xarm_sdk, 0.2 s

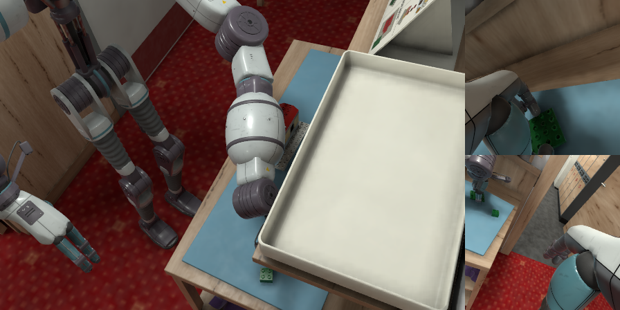R 429 -436 247, 0 1 -100, 100 1 0, 119, tips 21 -14 152, 30 130 154, 6 130 155. L 802 -51 21, 0 0 -100, -76 -65 0, 33, tips 23 -22 138, 23 -95 140, 9 -54 89. Base. Camera 1047 -470 1096, -44 40 -80, 78 62 -12
right.set_servo_cartesian([428.6, -436.3, 247.4, 179.7, -0.4, 90.7])
right.set_gripper_position(850)
right.move_thumb(21.3, -13.5, 151.9)
right.move_index(29.9, 129.6, 153.6)
right.move_middle(5.8, 130.3, 154.5)
left.set_servo_cartesian([802.1, -50.8, 20.9, -179.9, -0.1, -49.4])
left.set_gripper_position(232)
left.move_thumb(23.0, -21.5, 138.1)
left.move_index(23.4, -94.6, 140.3)
left.move_middle(8.6, -54.4, 89.0)
base.move(0.0, 0.0, 0.0)

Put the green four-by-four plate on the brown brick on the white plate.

right.set_servo_cartesian([428.2, -435.5, 248.8, 179.6, -0.3, 90.7])
right.move_thumb(21.3, -13.4, 152.0)
right.move_index(30.0, 129.5, 153.6)
left.set_servo_cartesian([773.4, -36.6, 36.0, -180.1, 0.0, -52.9])
left.set_gripper_position(125)
left.move_thumb(22.9, -25.2, 137.4)
left.move_index(23.9, -90.2, 139.5)
base.move(-0.2, 0.0, 0.0)
